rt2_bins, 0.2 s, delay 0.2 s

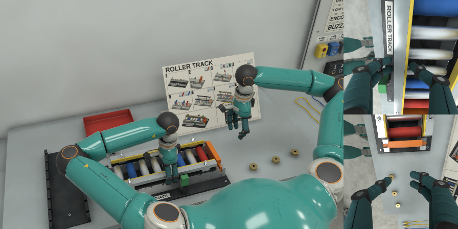R 439 -156 172, 1 0 -100, 100 0 1, 39, tips 0 -29 145, 12 28 146, -12 27 146. L 394 121 79, 1 0 -100, 100 -1 1, 36, tips 0 27 145, 12 -27 147, -12 -26 146. Base. Camera -399 370 1003, 75 -25 -62, -31 -95 0

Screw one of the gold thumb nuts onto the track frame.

0 128 109 128 128 128 120 175 128 128 128 128 128 128 128 128 128 128 126 145 128 128 129 176 128 128 128 128 128 128 128 128 128 128 128 128
